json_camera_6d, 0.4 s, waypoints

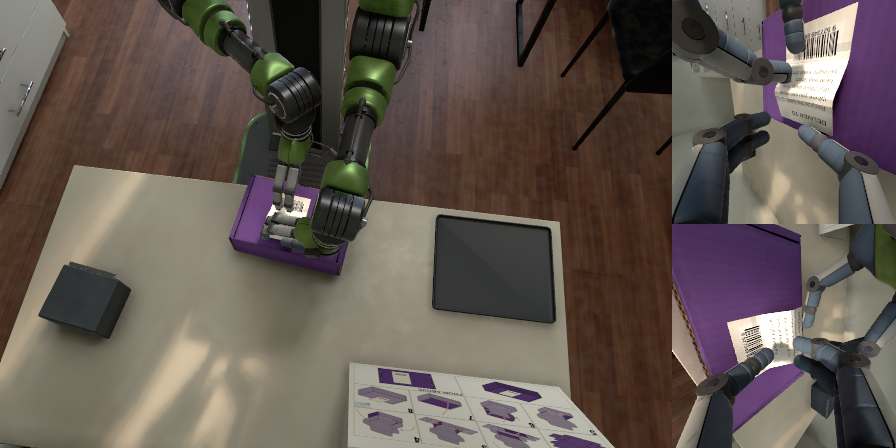R -100 -47 1010, -17 90 40, -15 37 -91, 20, tips 0 -20 146, 12 18 146, -12 18 147. L -114 24 984, -72 2 70, 61 49 62, 30, tips 0 24 145, 12 -23 147, -12 -23 146. Base. Camera 1034, 2 -39 -92
{"right": {"position": [-0.100, -0.047, 1.010], "rotation": [0.974, 0.215, -0.071, -0.150, 0.375, -0.915], "gripper": 0.020, "thumb": [0.000, -0.020, 0.146], "index": [0.012, 0.018, 0.146], "middle": [-0.012, 0.018, 0.147]}, "left": {"position": [-0.114, 0.024, 0.984], "rotation": [0.334, -0.869, 0.365, 0.613, 0.495, 0.616], "gripper": 0.030, "thumb": [0.000, 0.024, 0.145], "index": [0.012, -0.023, 0.147], "middle": [-0.012, -0.023, 0.146]}, "base": [0.000, 0.000, 0.000]}

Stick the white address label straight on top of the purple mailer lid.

{"right": {"position": [-0.101, -0.040, 1.029], "rotation": [0.974, 0.216, -0.072, -0.151, 0.376, -0.914], "gripper": 0.022, "thumb": [0.000, -0.020, 0.146], "index": [0.012, 0.017, 0.146], "middle": [-0.012, 0.018, 0.147]}, "left": {"position": [-0.115, 0.024, 0.984], "rotation": [0.334, -0.869, 0.366, 0.613, 0.495, 0.616], "gripper": 0.030, "thumb": [0.000, 0.024, 0.145], "index": [0.012, -0.023, 0.146], "middle": [-0.012, -0.022, 0.146]}, "base": [0.000, 0.000, -0.001]}
